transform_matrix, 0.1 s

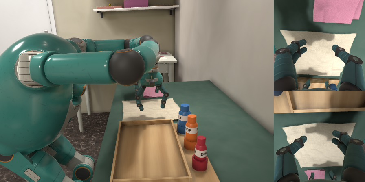R 465 -81 844, 0 0 -100, -100 -3 0, 69, tips 0 -43 145, 12 42 147, -12 42 147. L 458 120 842, 0 -1 -100, 100 2 0, 69, tips 0 44 145, 12 -42 147, -12 -43 147. Base. Camera 419 -942 1196, -1 95 -32, 100 0 -4
right matrix: 0.027 -1.000 0.002 0.465 -1.000 -0.027 -0.004 -0.081 0.004 -0.002 -1.000 0.844; gripper: 0.069; thumb: 0.000 -0.043 0.145; index: 0.012 0.042 0.147; middle: -0.012 0.042 0.147
left matrix: -0.024 1.000 -0.002 0.458 1.000 0.024 -0.009 0.120 -0.008 -0.002 -1.000 0.842; gripper: 0.069; thumb: 0.000 0.044 0.145; index: 0.012 -0.042 0.147; middle: -0.012 -0.043 0.147
base: 0.000 0.000 0.000

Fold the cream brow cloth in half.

right matrix: 0.044 -0.999 -0.004 0.470 -0.999 -0.044 -0.010 -0.080 0.010 0.004 -1.000 0.814; thumb: 0.000 -0.044 0.145; index: 0.012 0.043 0.147; middle: -0.012 0.043 0.147
left matrix: -0.036 0.999 -0.004 0.461 0.999 0.036 -0.011 0.119 -0.010 -0.005 -1.000 0.812; gripper: 0.070; thumb: 0.000 0.043 0.145; middle: -0.012 -0.042 0.147
